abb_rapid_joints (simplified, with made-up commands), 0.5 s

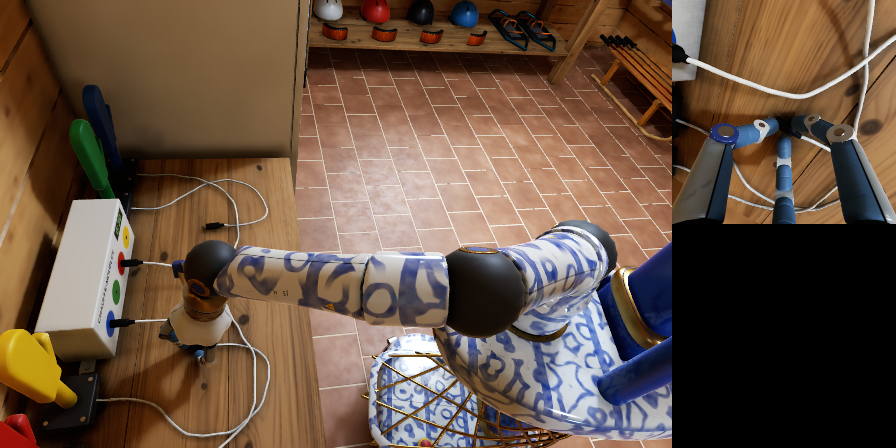R joints -42 62 -53 75 -125 -56 -26, 664 147 880, 21 3 -98, -96 -15 -22, 19, tips 0 -16 145, 16 9 147, -16 9 147. Torso joints 532. Base. Camera 486 431 1608, -5 -63 -77, -99 -8 13
MoveAbsJ [-42.5,62.0,-52.7,74.6,-124.6,-55.6,-25.6], v10, fine, tool0;
g_MoveTo 19.4;
Set_thumb [0.0,-15.8,144.6];
Set_index [16.3,9.3,146.8];
Set_middle [-16.0,9.2,146.9];
Set_torso [531.6];
Set_base [0.0,0.0,0.0];

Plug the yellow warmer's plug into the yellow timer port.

MoveAbsJ [-44.6,58.7,-50.3,83.6,-118.7,-43.3,-33.0], v80, fine, tool0;
g_MoveTo 14.8;
Set_thumb [0.0,-20.4,147.4];
Set_index [11.3,6.3,146.8];
Set_middle [-11.0,6.2,146.9];
Set_base [0.1,0.1,0.0];
